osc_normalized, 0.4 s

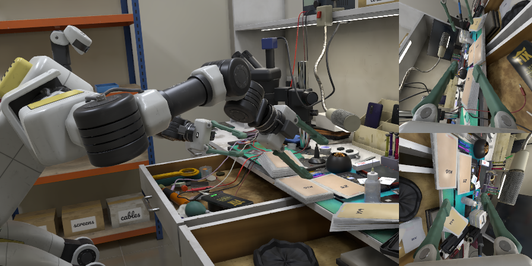R 677 -568 115, 76 2 -65, 64 15 75, 81. L 637 -280 98, 51 -85 -16, -24 4 -97, 40. Camera 31 -1348 409, 40 89 -21, 90 -42 -8

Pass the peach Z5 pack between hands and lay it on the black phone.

done
